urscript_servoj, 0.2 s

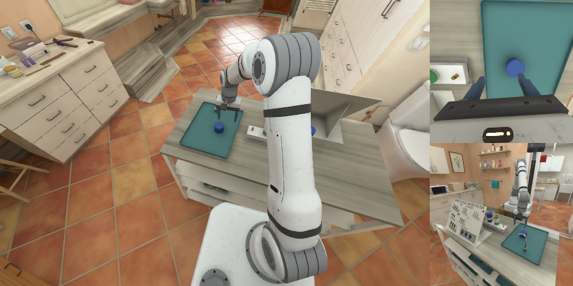R joints -27 37 93 0 50 25, 573 261 959, -1 -1 -100, -4 100 -1, 74. Torso joints 529. Camera -6 169 1551, 56 15 -81, 26 -96 0
servoj([-0.4722, 0.6498, 1.6302, -0.0060, 0.8731, 0.4345])
rq_move(83)
set_torso([0.529])

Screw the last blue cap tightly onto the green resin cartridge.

servoj([-0.5189, 0.6949, 1.5840, 0.0005, 0.8715, 0.0932])
